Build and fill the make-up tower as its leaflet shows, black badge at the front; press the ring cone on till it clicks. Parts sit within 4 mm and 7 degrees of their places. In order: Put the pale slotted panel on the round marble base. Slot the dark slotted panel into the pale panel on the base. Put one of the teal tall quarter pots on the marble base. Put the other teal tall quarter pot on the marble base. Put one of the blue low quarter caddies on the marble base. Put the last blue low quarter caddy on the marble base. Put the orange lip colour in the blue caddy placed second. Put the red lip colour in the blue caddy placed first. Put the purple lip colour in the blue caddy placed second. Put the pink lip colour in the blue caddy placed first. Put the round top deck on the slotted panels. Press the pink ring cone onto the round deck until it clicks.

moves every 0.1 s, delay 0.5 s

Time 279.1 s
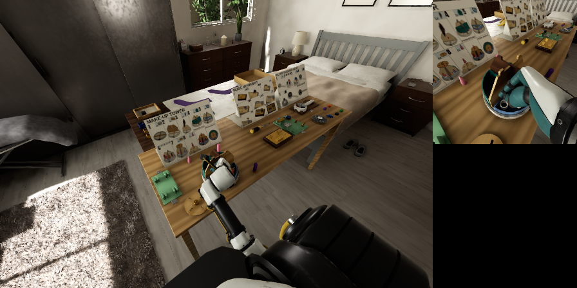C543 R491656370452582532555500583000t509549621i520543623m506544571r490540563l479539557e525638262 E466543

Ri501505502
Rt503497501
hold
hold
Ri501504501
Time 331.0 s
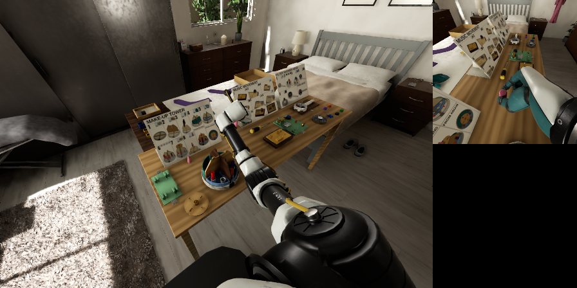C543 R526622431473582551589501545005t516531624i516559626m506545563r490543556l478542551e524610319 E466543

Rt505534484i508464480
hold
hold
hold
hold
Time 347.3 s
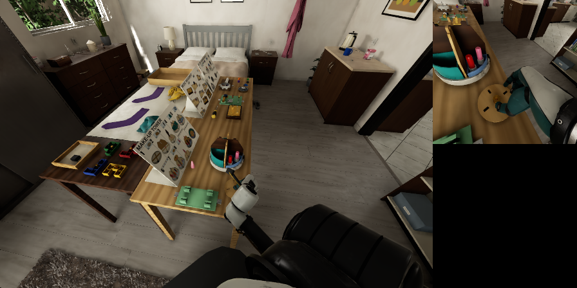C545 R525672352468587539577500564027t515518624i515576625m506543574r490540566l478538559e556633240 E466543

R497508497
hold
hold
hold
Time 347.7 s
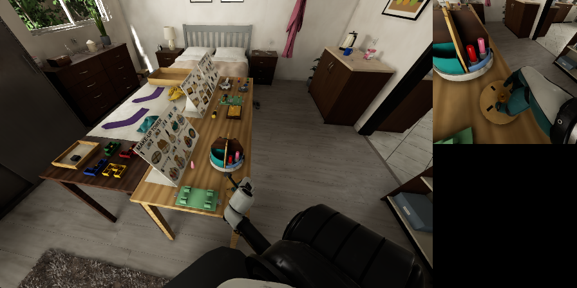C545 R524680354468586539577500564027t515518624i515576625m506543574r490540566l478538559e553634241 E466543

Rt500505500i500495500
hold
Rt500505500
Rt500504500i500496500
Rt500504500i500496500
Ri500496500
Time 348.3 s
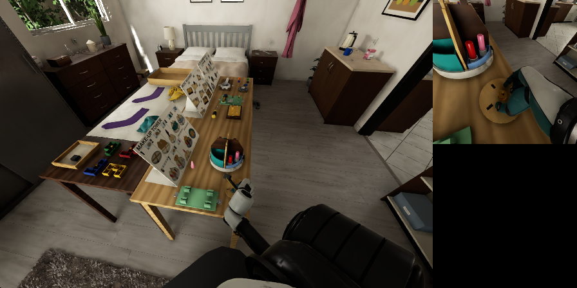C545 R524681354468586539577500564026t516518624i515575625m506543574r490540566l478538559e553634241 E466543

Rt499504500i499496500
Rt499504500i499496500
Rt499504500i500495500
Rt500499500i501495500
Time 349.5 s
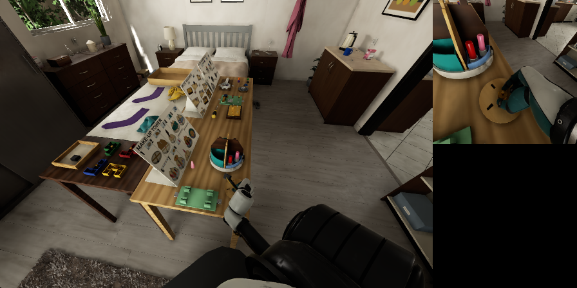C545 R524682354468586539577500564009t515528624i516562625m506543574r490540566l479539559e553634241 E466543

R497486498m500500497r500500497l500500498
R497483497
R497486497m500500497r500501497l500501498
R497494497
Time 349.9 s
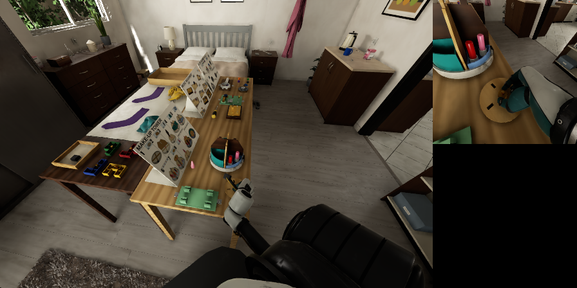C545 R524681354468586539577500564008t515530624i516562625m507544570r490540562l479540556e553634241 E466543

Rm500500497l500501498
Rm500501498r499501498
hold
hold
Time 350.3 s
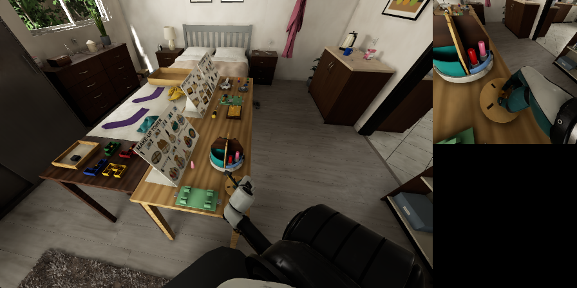C545 R524674354468586539577500564008t515530624i516562625m507544566r490540559l479540553e554634241 E466543

hold
R496502496m500501499r500502499l500501499
R495503496
R495503496
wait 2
R498489504500501500500
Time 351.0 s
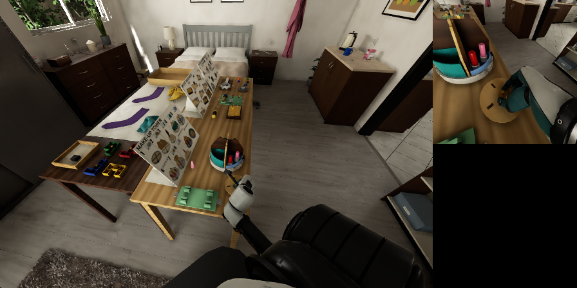C545 R524674354468586539577500564008t515530624i516562625m507545563r490542556l478541551e554634241 E466543

R499475511500502500500
R499462518500503500500
R499455522499504500500
R499449525500505500500
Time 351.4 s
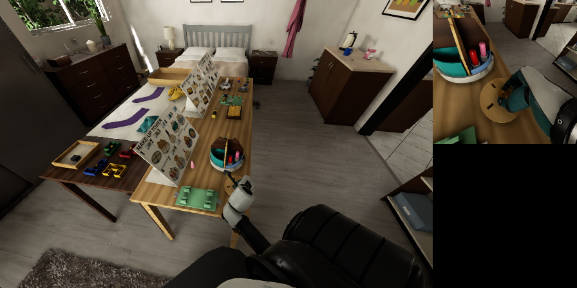C545 R523674354468586539577500564009t515530624i516562625m507546563r490543555l478542550e553634241 E466543

R499448526500505500500
R499448529500506500500
R500452533500507500500
R501463539500508500500
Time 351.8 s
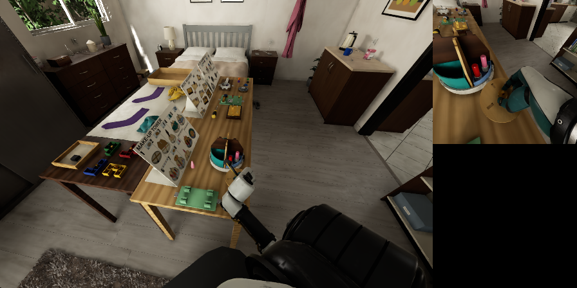C545 R525657363470586540581500559009t515530624i516562625m507546563r490543555l478542550e555634252 E466543

R502475543499509499500
R502487542500509499500
R502495537500508500500
R501499529500507500500
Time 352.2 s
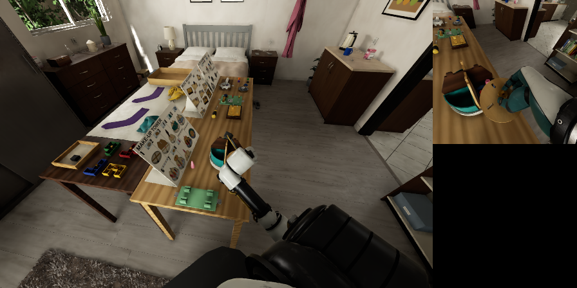C545 R526638375473586543586501552009t515530624i516562625m507546563r490543555l478542550e553631273 E466543

R501499523500505499500
R499501511
R498501502501500499500
R497500498
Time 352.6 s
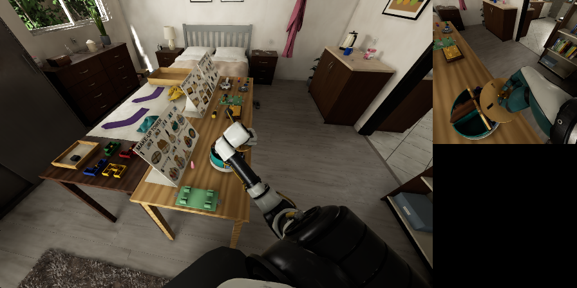C545 R529631394479587545592503538009t515530624i516562625m507546562r490543555l478542550e545625289 E466543

hold
Rt505535484
hold
hold
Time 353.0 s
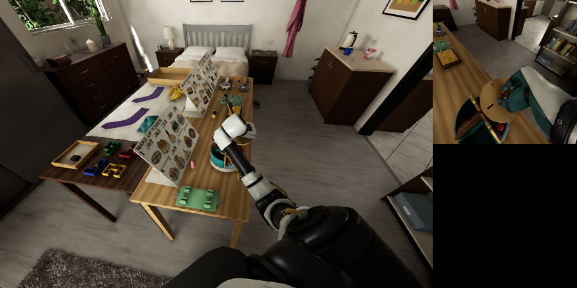C545 R530631399481587546594502535009t515530624i516562625m507546562r490543555l478542550e541623294 E466543

hold
hold
R499498499
hold
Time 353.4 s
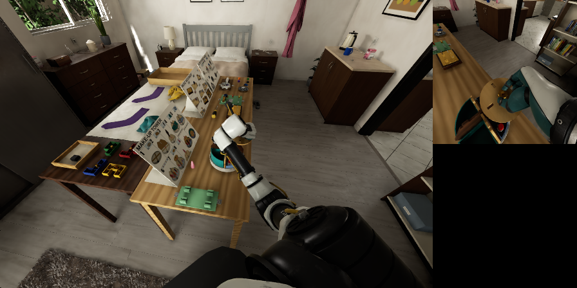C545 R530631399481586546594502535008t515530624i516562625m507546562r490543555l478542550e540623294 E466543

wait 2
R490502501
R482504505500500499500
R473507508
R469508510
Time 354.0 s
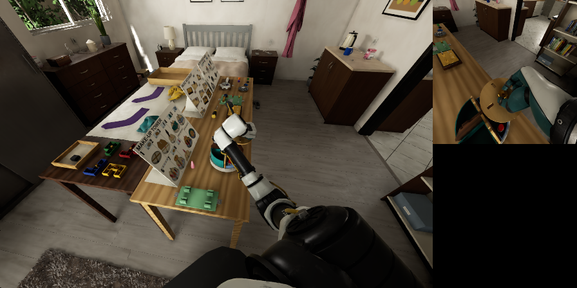C545 R530631399481587546594502535008t515530624i516562625m507546562r490543555l478542550e541623294 E466543

R470508510501499499500
R475507508501499498500
R482507505
R489507501
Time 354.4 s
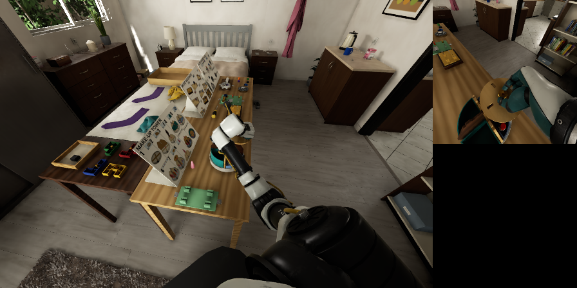C545 R524632402481587546594502535008t515530624i516562625m507546562r490543555l478542550e533623295 E466543

R495504499
hold
R498500498
hold
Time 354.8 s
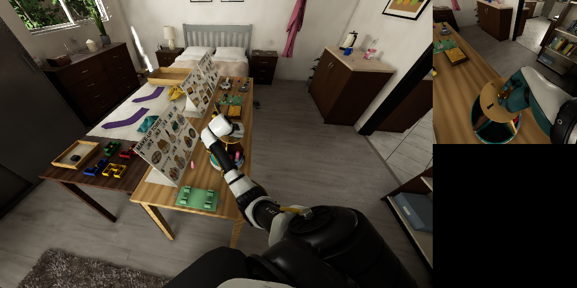C545 R515636406483587546594500535008t515530624i516562625m507546562r490543555l478542550e522622297 E466543

hold
hold
hold
hold
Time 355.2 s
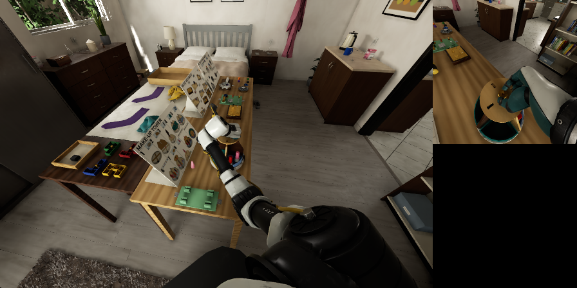C545 R514637406482587547594500535008t515530624i516562625m507546562r490543555l478542550e521622296 E466543

hold
R498499498
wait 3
R499501498500499500500
R499502498
R498503498
R497503498
R497503498
R498503498
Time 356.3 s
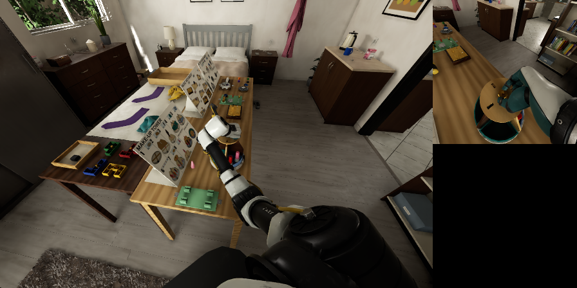C545 R515637407482587547594501535008t515530624i516562625m507546562r490543555l478542550e522622296 E466543

R498503498
R498503498
R498504498
R499499497
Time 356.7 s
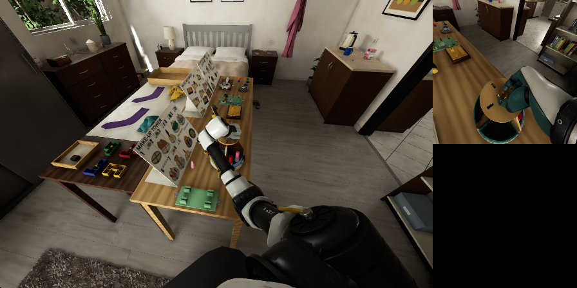C545 R515639407482587546594501535008t515530624i516562625m507546562r490543555l478542550e522622296 E466543

R499499498
hold
hold
hold
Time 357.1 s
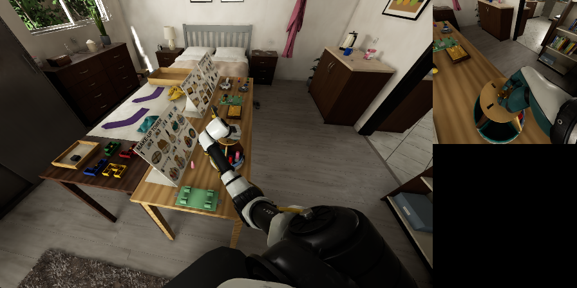C545 R515639407482586547594501535008t515530624i516562625m507546562r490543555l478542550e522623296 E466543

hold
R497499498
R496500498
R496501498501498499500
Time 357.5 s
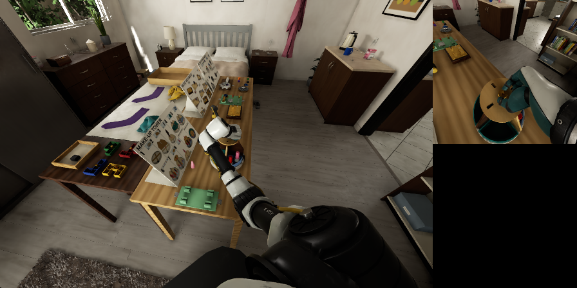C545 R515639407482587546594501535008t515530624i516562625m507546562r490543555l478542550e522623296 E466543

R496501497
R497501497
R498501497500500500500
R499501497500502500500
R500502498
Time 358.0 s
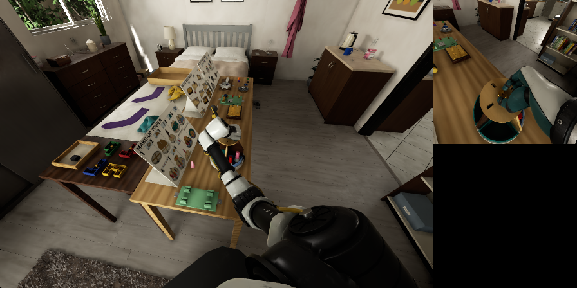C545 R515639407482587547593501536008t515530624i516562625m507546562r490543555l478542550e522623296 E466543

R499501499
R499501500500498499500
R499501500500496499500
R498501500
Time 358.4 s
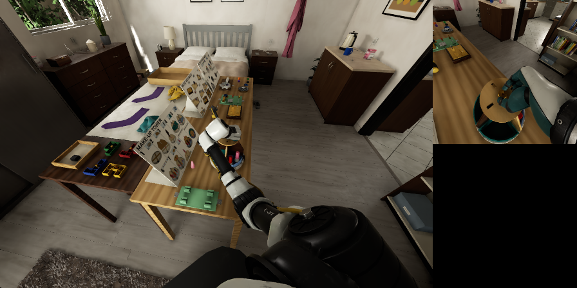C545 R515640406482586547594501534008t515530624i516562625m507546562r490543555l478542550e522623295 E466543

R497501500
R495501499500501499500
R495501497500502499500
hold
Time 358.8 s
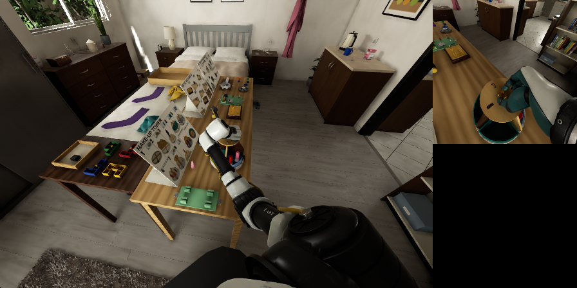C545 R515640407481587546593501536008t515530624i515562625m507546562r490543555l478542550e523623296 E466543

R498500497501499500500
hold
R499500498
hold
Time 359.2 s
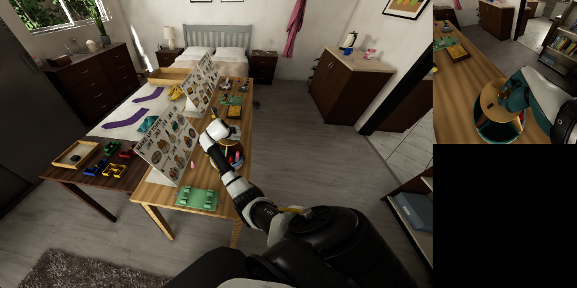C545 R514641407482587546594501535008t515530624i515562625m507546562r490543555l478542550e522623296 E466543

hold
hold
R497500498500499499500
hold
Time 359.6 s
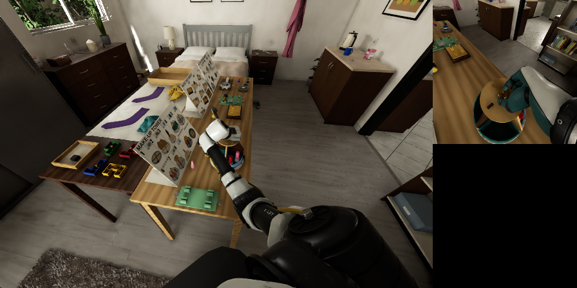C545 R515641407481586547593501536008t515530624i515562625m507546562r490543555l478542550e522623295 E466543

R497501498
R498502498
R498503498
R498503498
R497504499
R498499499
hold
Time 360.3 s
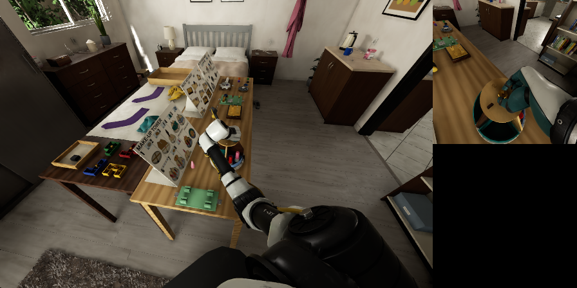C545 R515641407482586547593500536008t515530624i515562625m507546562r490543555l478542550e522623295 E466543

hold
R498500498
hold
hold
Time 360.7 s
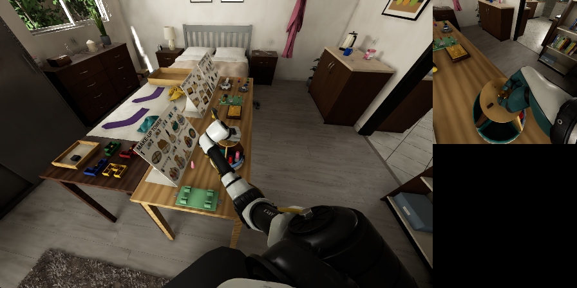C545 R515641407482586547593500536008t515530624i516562625m507546562r490543555l478542550e522623296 E466543

hold
R497500499
R497501499t503527489i505476490
Rt501510498i501491498
Rt500499500i500501500
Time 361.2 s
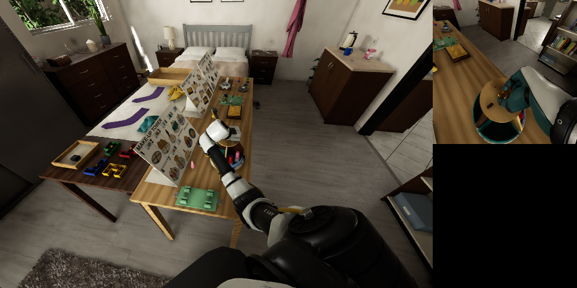C545 R515641407482586547593500536008t515530624i515562625m507546562r490543555l478542550e522623295 E466543

Rt500497500i500503500
Rt500496500i500505500
Rt500494500i500507500m500499505r500498504l500498504
Ri500505500m500498507l500499503
Ri500502500m500499508r500498507l501498506
Rt500497500m499499507r500500504l501499503
Rr500500503l500500502
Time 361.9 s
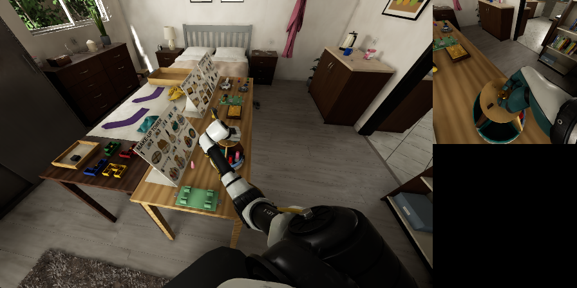C545 R515642407482586547593501536013t515527624i515565625m507546562r490543555l478542550e522623295 E466543

Rt500499500m500500502r500500502l500500502
Rm500500501r500500502
Rt500501500r500499503l501499503
R497498498t500506499i500494499m500500499r500499501l501500501
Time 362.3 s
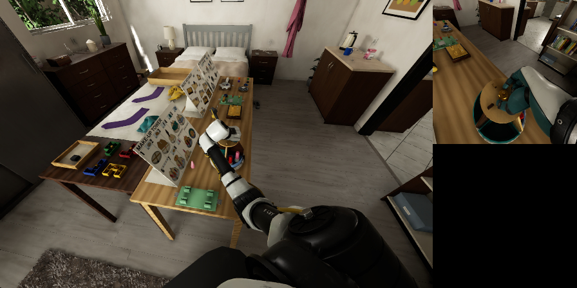C545 R515642407482586547593501536019t515523624i515570625m507544570r490541561l478540555e522623295 E466543

R497490497500499499500t500508499i501493499m500500497r500500497l501501498
R496479497500497499500m500500498r500500498l501500498
R491471495500493499500t500501500i500501500
R485467493500488500500t500493501i499508501m500500502r500500502l500500501
R476464490500481500500t500489501i499512501r500500502l500500502
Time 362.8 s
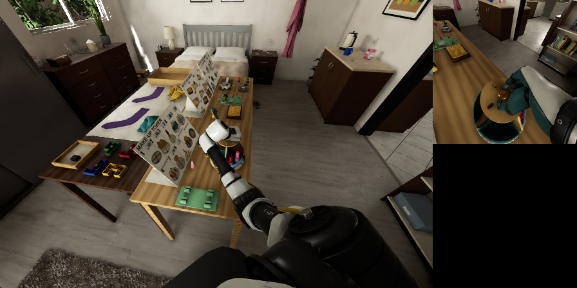C545 R514641407482587547593501536015t516525624i515567625m506543573r490540565l479539559e522623295 E466543

R469464488500474499500m500500502r500500502
R464473486500470499500t500494500m500501502r500500502l500500502
R463485486500469499500l500500501
R462495485500469500500
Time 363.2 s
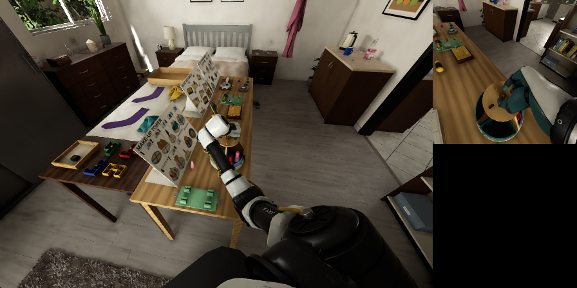C545 R511629405476587544588501547016t515525624i516569625m506543572r490540564l479539557e522622296 E466543

R462502485500469500500
R462512486500469500500
R463524486500470500500
R466541486500472500500
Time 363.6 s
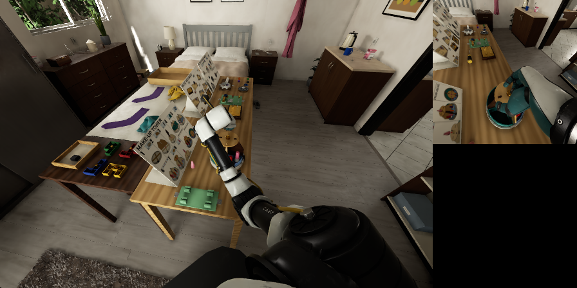C545 R497619400461587530562500579027t515518624i515576625m506544574r490540566l479539559e522622296 E466543

R469555487500475500500
R476561489500480500500
R481559490500485500500
R485554491500488500500
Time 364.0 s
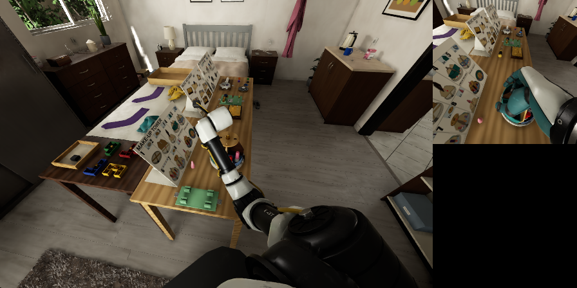C545 R484624395452587514529500596027t515517624i515576625m506544574r490540566l479539559e523624294 E466543

R487547492500490500500
R489538493500492500500
R491530493500494500500
R494517494
